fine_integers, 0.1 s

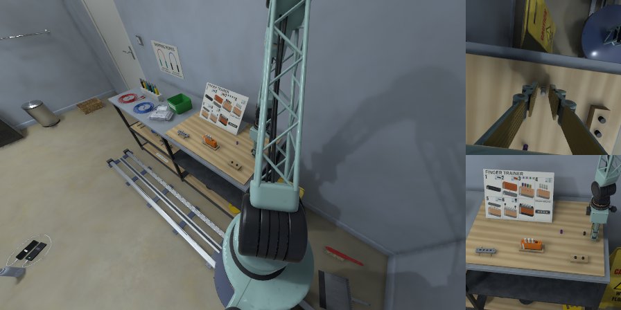R 329 -520 55, 0 0 -100, 1 100 0, 28. Base. Camera 27 148 860, 40 -52 -75, -80 -60 0
32919,-52031,5471,89,31411,21,2771,0,0,0

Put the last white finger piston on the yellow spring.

32919,-52031,5471,89,31403,-3,0,8,2,0
